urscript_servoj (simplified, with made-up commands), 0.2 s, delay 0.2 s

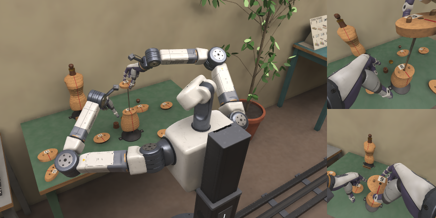R joints 128 14 -95 89 93 -66 91, 538 112 1145, 2 42 -91, 100 -1 2, 40, tips 15 9 124, 15 84 125, 6 45 62, -10 43 56, -22 42 51. L joints 74 62 -51 114 82 -72 55, 540 202 1002, -3 -45 -89, -100 6 0, 65, tips 15 8 124, 15 -99 126, 6 -44 74, -10 -40 66, -22 -39 59. Torso joints 568. Base. Camera -626 592 1889, 69 -42 -59, -51 -86 1
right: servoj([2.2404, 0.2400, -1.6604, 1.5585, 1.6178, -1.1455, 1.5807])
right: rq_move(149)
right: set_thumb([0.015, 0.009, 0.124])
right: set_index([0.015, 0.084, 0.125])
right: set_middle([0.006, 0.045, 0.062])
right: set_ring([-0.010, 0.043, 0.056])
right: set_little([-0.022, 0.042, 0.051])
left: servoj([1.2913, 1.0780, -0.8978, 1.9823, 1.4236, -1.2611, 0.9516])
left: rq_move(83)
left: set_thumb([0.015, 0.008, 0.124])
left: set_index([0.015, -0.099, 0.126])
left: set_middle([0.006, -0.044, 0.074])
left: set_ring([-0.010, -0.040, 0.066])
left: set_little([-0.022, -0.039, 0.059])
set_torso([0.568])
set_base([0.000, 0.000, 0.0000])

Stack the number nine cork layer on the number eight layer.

right: servoj([2.2487, 0.2427, -1.6848, 1.5729, 1.6206, -1.1223, 1.5922])
right: rq_move(190)
right: set_thumb([0.016, 0.025, 0.123])
right: set_index([0.016, 0.069, 0.124])
right: set_middle([0.006, 0.045, 0.063])
right: set_ring([-0.011, 0.042, 0.057])
right: set_little([-0.022, 0.042, 0.050])
left: servoj([1.2941, 1.0767, -0.8971, 1.9813, 1.4250, -1.2638, 0.9519])
left: set_thumb([0.015, 0.009, 0.124])
left: set_index([0.015, -0.102, 0.125])
left: set_ring([-0.010, -0.040, 0.065])
left: set_little([-0.021, -0.039, 0.059])
set_torso([0.567])
set_base([0.000, 0.000, 0.0001])
